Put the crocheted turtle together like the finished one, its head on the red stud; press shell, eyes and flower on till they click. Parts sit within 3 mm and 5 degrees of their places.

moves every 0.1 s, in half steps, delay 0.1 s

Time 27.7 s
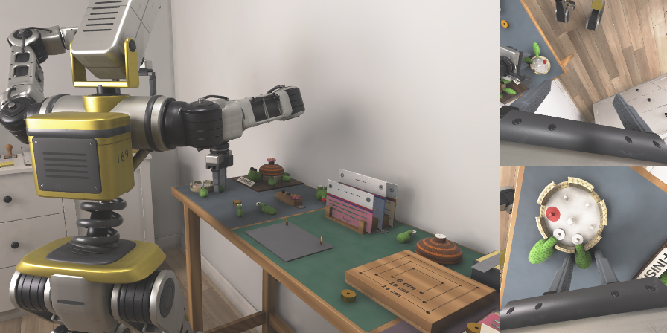C514 R474596553501600500535500594039e526519509 L407521551500600500401500515110e341480525

R534444472500518500500
R562432452500530500500
R580426437500540500505
R590424427499546498500
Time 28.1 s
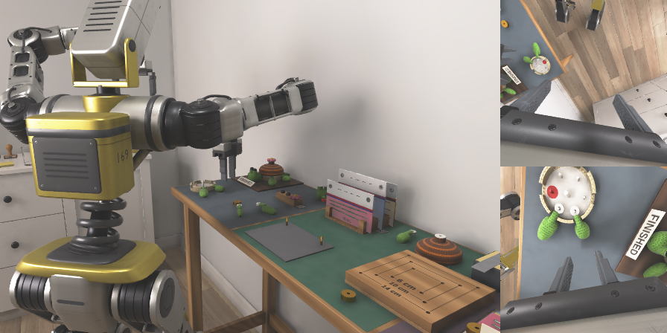C514 R484582545501600501550499586041e534514499 L407521551500600500401500515110e341480525

R593424424499548498500e557490382
R595426423500550500500
R595432423498550501500
R595444423497548500500
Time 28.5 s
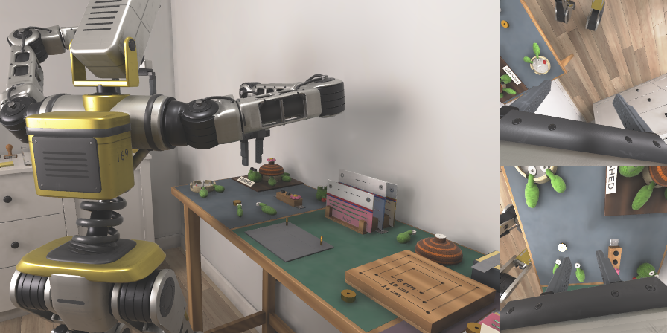C514 R504566528500600501578499562044e546513474 L407521551500600500401500515110e341480525

R596460425497548500500
R595478423497548500500
R596492425499550498500
R596498425499550498500
